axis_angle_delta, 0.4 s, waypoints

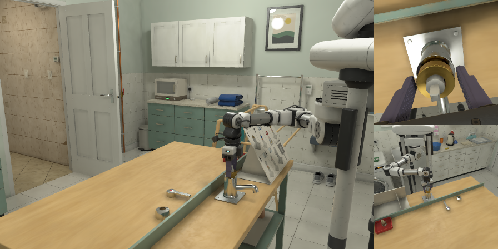R 591 132 935, 0 0 -100, 44 -90 0, 57. Base. Camera -261 1020 1407, 78 -59 -21, -61 -80 0

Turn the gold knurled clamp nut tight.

position: 0.0 0.0 0.0; rotation: -0.16 -0.16 0.97 0.1; gripper: 1.7
base: 0.0 0.0 0.0
